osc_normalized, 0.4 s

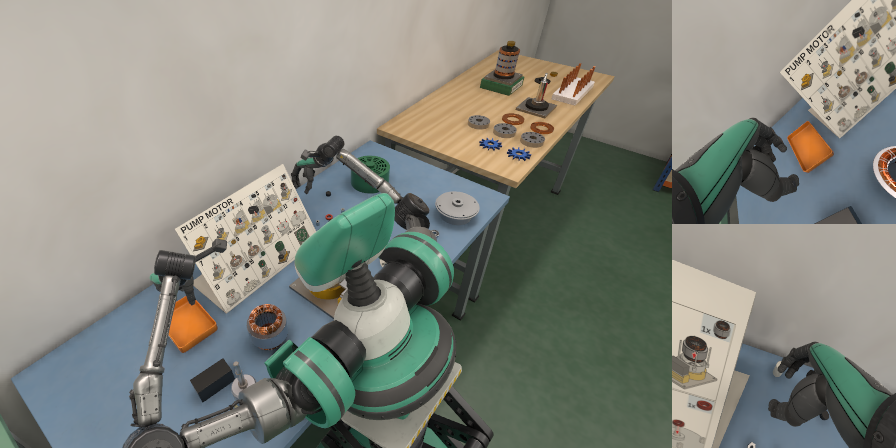R 673 -356 136, 3 30 -96, 99 -13 -1, 41, tips 15 19 124, 24 75 125, 6 74 125, -10 40 66, -21 39 59. L 468 241 261, -1 0 -100, -99 17 1, 23, tips 15 -20 124, 15 -73 125, 6 -43 74, -10 -40 66, -21 -39 59. Base. Camera -251 486 1056, 50 -55 -66, -76 -65 -3

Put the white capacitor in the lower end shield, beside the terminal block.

[0.389, -0.053, -0.245, 0.155, -0.034, -0.148, 0.14, 0.000, 0.000, 0.000, 0.000, 0.002, 0.006, 0.001, 0.009, 0.001, 0.000, 0.000, 0.000, -0.001, 0.000, 0.008, 0.000, 0.000, 0.000, 0.000, 0.000, 0.000, 0.52, 0.000, 0.000, 0.000, 0.000, 0.000, 0.000, 0.000, 0.000, 0.000, 0.000, 0.000, 0.000, 0.000, 0.000, 0.000, 0.000, 0.000, 0.000]
